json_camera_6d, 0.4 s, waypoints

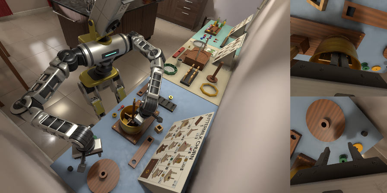R -249 281 652, -12 66 74, -95 16 -29, 58. L -37 149 806, -29 53 79, -57 57 -59, 5. Base. Camera 1581, 12 -66 -74
{"right": {"position": [-0.249, 0.281, 0.652], "rotation": [0.304, 0.737, -0.603, -0.946, 0.157, -0.285], "gripper": 0.058}, "left": {"position": [-0.037, 0.149, 0.806], "rotation": [0.768, 0.626, -0.137, -0.569, 0.568, -0.594], "gripper": 0.005}, "base": [0.000, 0.000, 0.000]}

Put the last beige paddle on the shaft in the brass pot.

{"right": {"position": [-0.249, 0.281, 0.651], "rotation": [0.304, 0.738, -0.603, -0.946, 0.157, -0.285], "gripper": 0.058}, "left": {"position": [-0.038, 0.149, 0.807], "rotation": [0.768, 0.626, -0.137, -0.569, 0.568, -0.594], "gripper": 0.019}, "base": [0.000, 0.000, 0.000]}
